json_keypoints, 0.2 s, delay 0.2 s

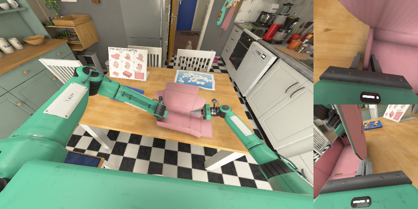R 634 -206 58, 14 94 -32, 99 -15 -1, 3. L 609 33 22, 49 -1 -87, -16 -98 -7, 32. Base. Head 6 49. Camera 129 8 684, 66 7 -75, 11 -99 0
{"right": {"points": [617.3, -318.5, 96.0, 622.6, -204.1, 58.2, 645.0, -207.5, 58.0]}, "left": {"points": [550.7, 35.2, 127.0, 604.9, 8.0, 20.3, 613.3, 58.9, 24.1]}, "base": [0.0, 0.0, 0.000], "head": [0.108, 0.848]}

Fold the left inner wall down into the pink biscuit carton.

{"right": {"points": [617.6, -316.2, 94.0, 623.0, -202.0, 56.4, 642.8, -204.7, 56.2]}, "left": {"points": [548.7, 29.1, 109.0, 607.9, 9.6, 3.4, 614.6, 58.8, 9.9]}, "base": [0.0, -0.1, 0.000], "head": [0.106, 0.847]}
